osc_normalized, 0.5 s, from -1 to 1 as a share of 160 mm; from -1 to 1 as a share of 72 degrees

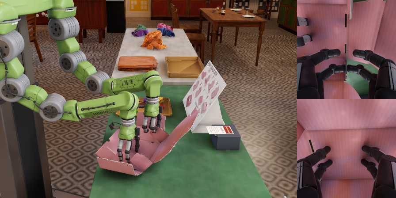R 511 -27 17, 1 1 -100, 0 100 1, 71, tips 19 -44 146, 18 43 146, -18 44 147, -18 -44 146. L 567 126 64, 2 0 -100, 0 100 0, 24, tips 18 20 131, 18 -20 131, -18 -8 127, -18 8 127. Base. Camera 999 -1158 797, -31 87 -39, 94 34 1

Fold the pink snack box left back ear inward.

[0.000, 0.000, 0.000, 0.000, 0.000, 0.000, 0.11, 0.000, 0.000, 0.000, 0.000, 0.007, -0.001, 0.000, 0.000, 0.000, 0.000, 0.000, 0.000, -0.200, -0.006, -0.152, 0.000, 0.000, 0.000, 0.62, 0.000, 0.000, 0.000, 0.000, 0.000, 0.000, 0.000, 0.000, 0.000, 0.000, 0.000, 0.000, 0.000, 0.000, 0.000]
